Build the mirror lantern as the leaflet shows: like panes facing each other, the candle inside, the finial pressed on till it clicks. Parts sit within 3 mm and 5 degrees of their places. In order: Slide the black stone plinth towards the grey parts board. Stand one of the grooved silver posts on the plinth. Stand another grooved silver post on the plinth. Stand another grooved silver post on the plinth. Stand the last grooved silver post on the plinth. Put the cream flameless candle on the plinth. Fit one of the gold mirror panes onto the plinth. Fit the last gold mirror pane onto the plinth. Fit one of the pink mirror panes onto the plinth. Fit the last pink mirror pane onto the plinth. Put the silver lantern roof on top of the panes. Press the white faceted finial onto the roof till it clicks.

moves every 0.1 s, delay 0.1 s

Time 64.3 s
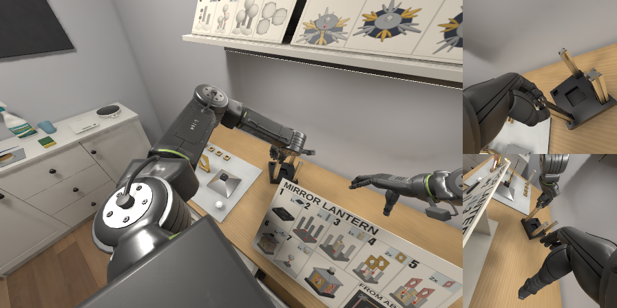C544 R608602312500600500455500589081t513490603i518589604m503590605r489590602l476588586e613548219 L560623373500600500496500400013t513474604i518449605m503448605r489454603l476453592e489548350 E552544

L499503497
L499503497
hold
hold
hold
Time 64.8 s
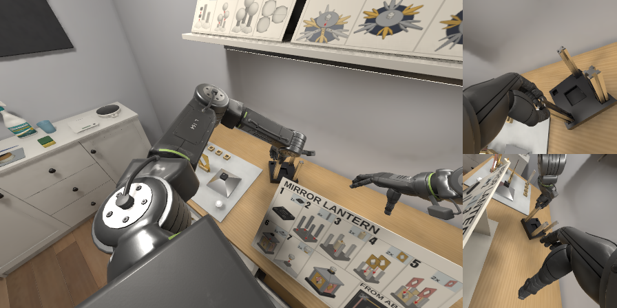C544 R608601312500600500455500589081t513490603i518589604m503590605r489590602l476588586e613547219 L560624372500600501496501400013t513474604i518449605m503448605r489454603l476453592e489548350 E552544

hold
L499501498
L499504498
L499506499
L499506499t500490497i499507498
Lt500497499i500502499m500502499
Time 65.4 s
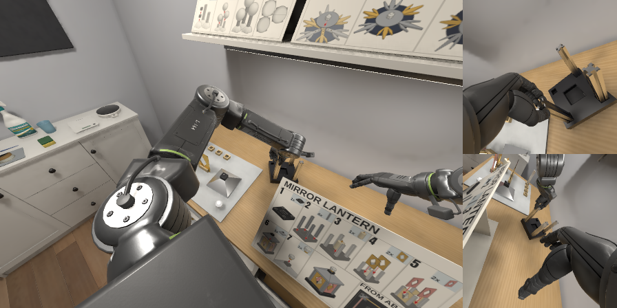C544 R608601312500600500455500589081t513490603i518589604m503590605r489590602l476588586e613547219 L560626372500600500496500400013t513474604i518449605m503448605r489454603l476453592e489549350 E552544

Lt500501500i500499500m500499500r500499500l500499500
Lt500501500m500498500r500498500l500498500
Lt500501500i500498500m500498500r500497500l500497500
L500500499t500502500i500497500m500497500r500497500l500497500
Lt500506500i500493500m500494500r500493500l500494500
Lt500507500i500493500m500494500r500487500l500491500
